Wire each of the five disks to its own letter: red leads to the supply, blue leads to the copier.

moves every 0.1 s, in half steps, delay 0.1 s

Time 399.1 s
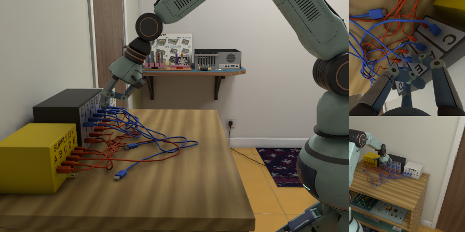C516 R451560486454589500411454492031t500528602i519510647m482510647e555463484

R545504472505448459500
R545508472509448459500
R545510472515450461500
R539510476515458467500
R528508483511468476500
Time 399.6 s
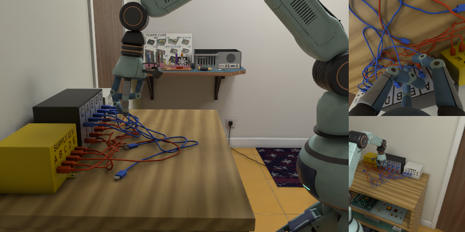C516 R464562478491599496416490447031t500528603i519510647m482510647e551467482

R516504491507482488500
R506502496502494494500
hold
hold
R508512497499502502500
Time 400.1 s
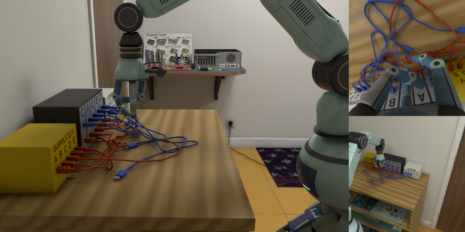C516 R467563476500600499422499438031t500528602i519510647m482510647e548469480

R518528492499502504500
R525548486496502505500
R523566485496502505500
R504574500
R488568515
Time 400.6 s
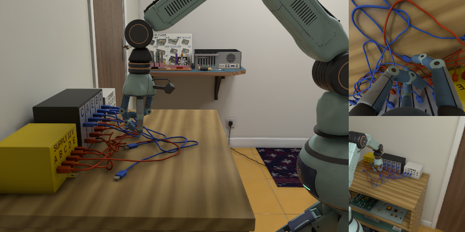C516 R472575474496600497421495439031t500528602i519510647m482510647e549468480

R481550521
R484528520
R492512510
R497504503
hold
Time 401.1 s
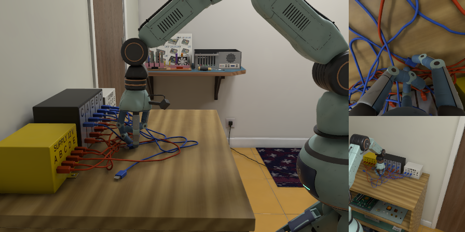C516 R468585478496600497421495439031t500528603i519510647m482510647e543475481

hold
Ri492495500m508495500
Ri492495501m508495501
Ri492495500m509495500
Ri490495499m509495498
Ri489496498m512494497
Ri487497497m513495496
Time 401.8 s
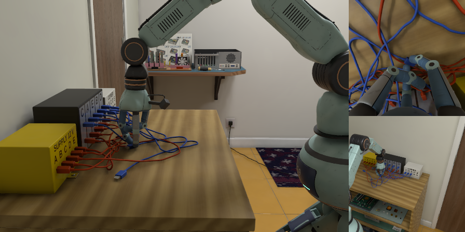C516 R468584478496600497421495439022t500528603i514506649m487506649e543475481

Ri486498496
Ri486498495
hold
hold
hold
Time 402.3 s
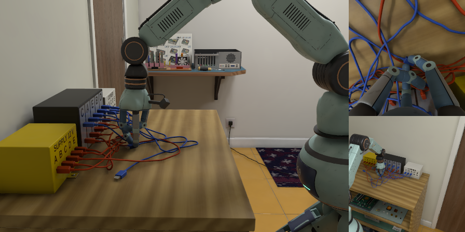C516 R468584478496600497421495439020t500528602i512504650m488505650e543474481

hold
R502506501
R508504495
R516502487
R521502478
R524504475
R524506477
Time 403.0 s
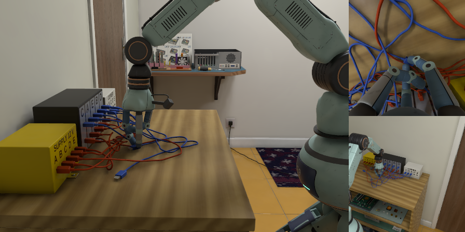C516 R471584474495600497421495439019t500528603i510504649m487505651e545473480

R520508482
R512508490t500500499
Rm514498495
Rt500501500
Rt500500501
Ri507504501m494504501
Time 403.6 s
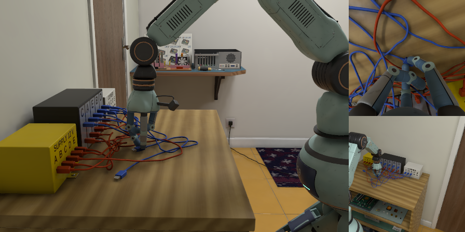C516 R474584472495600497421494439019t500528602i509504649m486504650e547471479

R503508497i508505500m491505500
Rt500500498m492505499
Ri508504500m491506500
Ri503501500m496503500
Ri501501499m501502499
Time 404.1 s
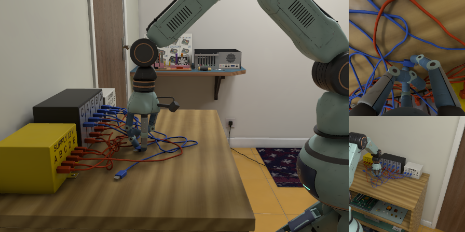C516 R474585471496600497421495439031t500528601i516509649m478509650e546471479

Rm504501498
Rt500500501i500501498
Rt500500502m502501498
hold
hold
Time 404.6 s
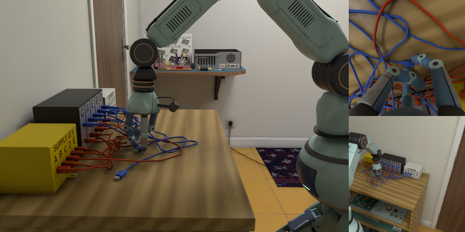C516 R474585471496600497421495439031t500528601i517510647m480511648e546471479

hold
hold
R499500504500488500500
R500500506501476498500
R499500508503472499500
R497500507503470499500
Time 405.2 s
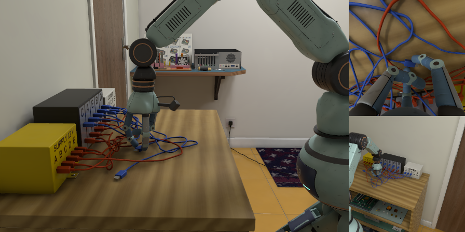C516 R474585472497600497429496430031t500528603i518510647m481511647e546471479

R498502506501470498500
R498502506501472498500
R500506506503478499500
R500508504503484499500
R499506502
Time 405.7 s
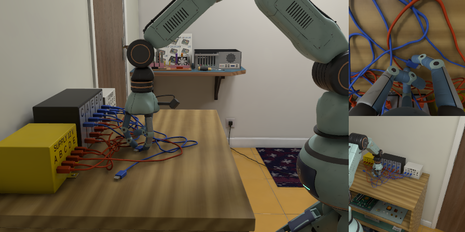C516 R474586474499600498448498415032t500528602i518510647m481511647e545473480

R500502500500498500500
Rm499500500
Ri501500500
Rm498500500
R499500502i501501500
Ri501501500
R500498500500498500500m500501500
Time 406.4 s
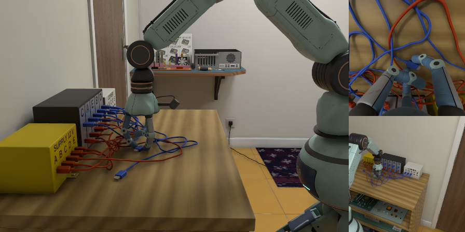C516 R474586474499600499450498413032t500528602i518510647m480511646e544473480

Rm501500500
R500500500
Ri499500500
Ri491495500m508495500
Ri491494500m509495500
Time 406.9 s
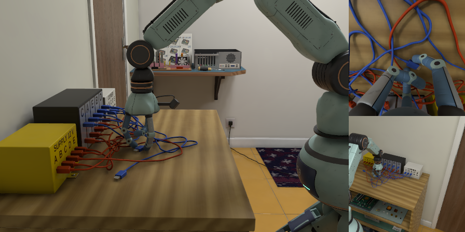C516 R474586474499600499451498413032t500528602i518511647m480511646e544473480

Ri490494498m510495499
Ri488493496m511495498
Ri486494495m512495497
Rm514496496
Ri487497495
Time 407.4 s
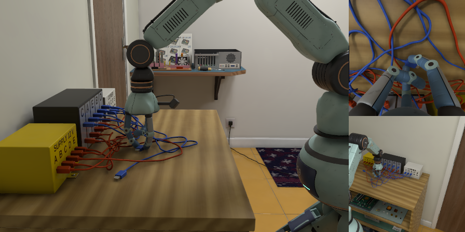C516 R474585474499600499451498413023t500528603i513503648m485506649e545473480

Ri487498495m514497495
hold
hold
R498486495
R496470483
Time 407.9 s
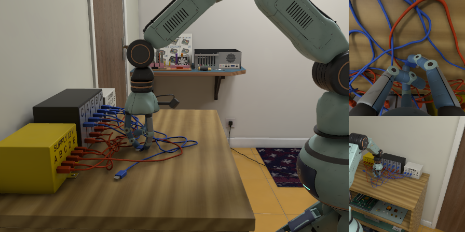C516 R474585474499600499451498413022t500528603i513503648m486506649e545473480

R492456459497498501500
R488452436494494504500
R487458416490492505500
R484466406488490504500
R485470400487488506500
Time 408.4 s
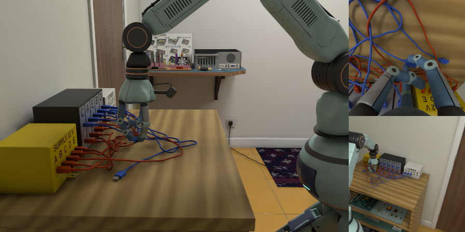C516 R471574458497600493455492411022t500528602i513503648m486506649e548470476

R486470409487492506500
R493466452490516505500
R500462506494540504500
R504460551497556503500
R506462573497566501500
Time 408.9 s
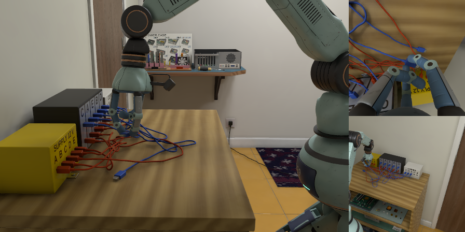C516 R469564446490599487442483420022t500528603i513503648m486506649e551468472

R508462580500570500500
R507464582501568498500
R507472582500568500500
R507482584500570500500
R505492583500570500500
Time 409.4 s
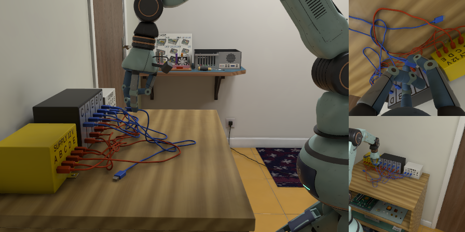C516 R470555469483598494406482472022t500528602i513503648m486506649e559460479

R505502583501568498500
R504506585503568499500
R504506585503568499500
R504506585502570501500
R502506580502566501500
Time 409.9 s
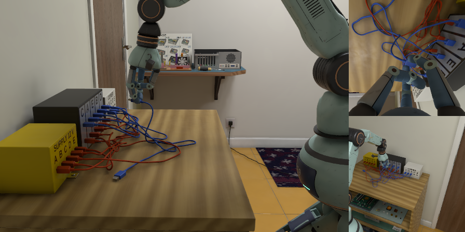C516 R471556492484599506408483535022t500528602i513503648m486506649e561459484

R501504565500554500500
R502504546500538500500
R502502524502520501500
hold
hold
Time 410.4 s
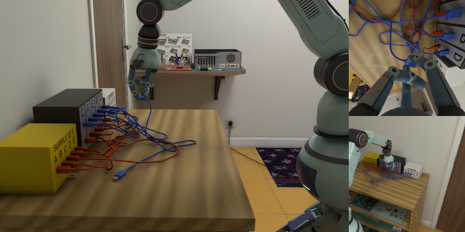C516 R472557506487598511427482567022t500528603i513503648m486506649e559461488

hold
hold
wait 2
R501504515500504500500
R501508537500510500500
R499514558498516499500
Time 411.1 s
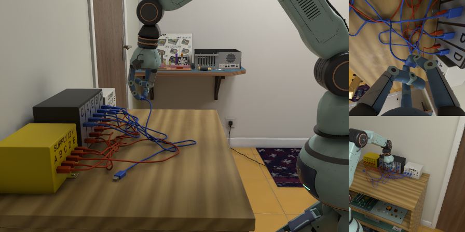C516 R472557507487598512428482567022t500528603i513503648m486506649e559461488

R500520573501520498500
R501524582501522498500
R500524584500522500500
R497522587500516500500
R491522584502508501500
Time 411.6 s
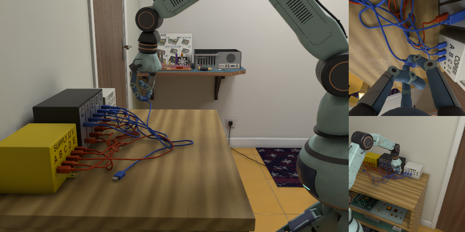C516 R472563526490599513442483579022t500528602i513503648m486506649e554466495

R487524585502502501500
R484524582500496500500
R482526581500492500500
R482524576502492501500
R485518561502494501500
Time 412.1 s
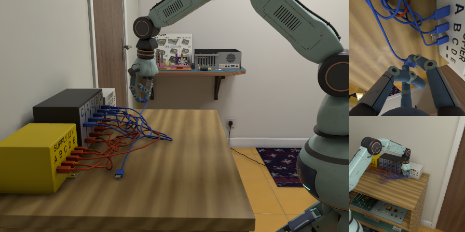C516 R468569549490599513442484580022t500528603i513503648m486505649e546475506

R490512543502496501500
R495508524
hold
hold
hold
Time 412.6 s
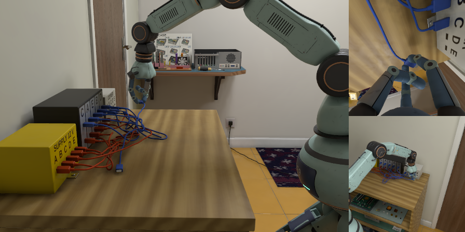C516 R466572559490599513440483578022t500528603i514503648m486504649e543481512

R494500500497480501500
R487502501493460502500
R482504502493448502500
R480504501492442503500
R478504500490438503500
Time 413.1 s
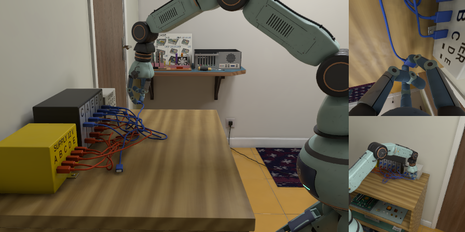C516 R463572559487599507422485561022t500528602i514503648m486504649e543483514

R478504502490438503500
R478506502490438503500
R478506500490442503500
R477506498493450502500
R475508499495462502500
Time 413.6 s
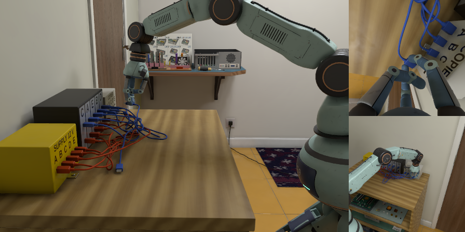C516 R457574559485598490401486510022t500528603i514504649m486503649e538494521

R472508496496478500500
R474510494
R484506496
R494502500
hold
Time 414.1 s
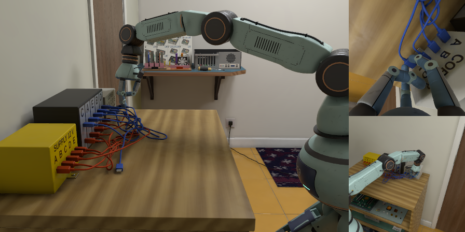C516 R451576557488598484401486492022t500528602i514505649m486503649e533508524

hold
hold
hold
Ri486495493m515497493
Ri485495492m515496492
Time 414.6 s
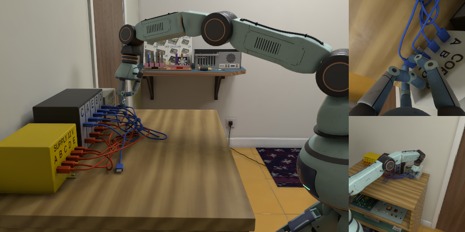C516 R451576557487598484401486492022t500528603i514505649m486503649e533508524

R500500500
Rm514500494
Ri486496493m514502495
Rm513503495
Rt500500499
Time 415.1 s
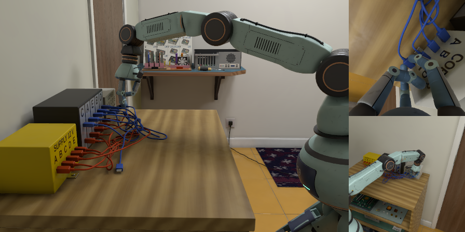C516 R451576557487598484401486492021t500528603i514504648m487499647e533508524

hold
hold
hold
hold
R496502500500490506500
R490504503499480513500
